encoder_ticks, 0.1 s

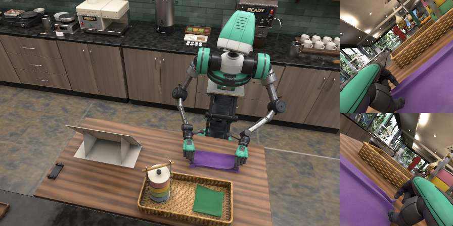R joints 24 28 -29 83 16 -23 20, 637 -184 825, 49 12 -87, 84 20 50, 16, tips 15 26 123, 15 70 125, 7 43 74, -10 41 66, -22 39 59. L joints 40 32 -60 85 -16 -37 71, 625 97 826, 50 -8 -86, -85 15 -50, 16, tips 15 -25 124, 15 -69 126, 6 -43 74, -10 -40 66, -21 -39 59. Torso joints 291. Base. Camera 1593 -157 2103, -73 -13 -67, -19 98 1
2326,2368,1721,2987,2228,1787,2274,16,15,26,123,15,70,125,7,43,74,-10,41,66,-22,39,59,2504,2408,1361,3018,1870,1630,2859,16,15,-25,124,15,-69,126,6,-43,74,-10,-40,66,-21,-39,59,291,0,0,2048

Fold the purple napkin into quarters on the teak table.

2333,2377,1717,3000,2239,1762,2274,24,15,17,125,15,70,125,7,43,74,-10,41,66,-21,39,59,2512,2416,1361,3035,1888,1618,2848,19,16,-21,125,15,-69,126,6,-43,74,-10,-40,66,-21,-39,59,291,0,0,2048
